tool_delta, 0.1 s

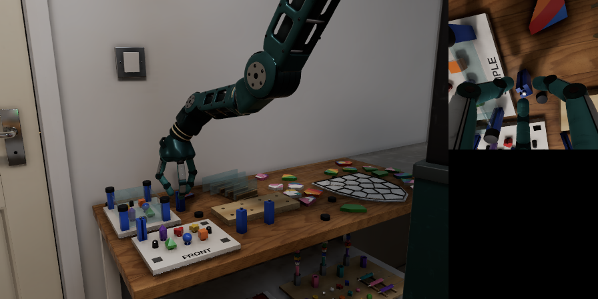R -133 321 918, 0 100 0, 98 0 -20, 31, tips 0 -24 152, 21 12 153, -20 12 152. Base. Camera 381, -1 22 98, 100 3 0

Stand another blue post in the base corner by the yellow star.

R501499508500500500501t500500500i500500500m500500500
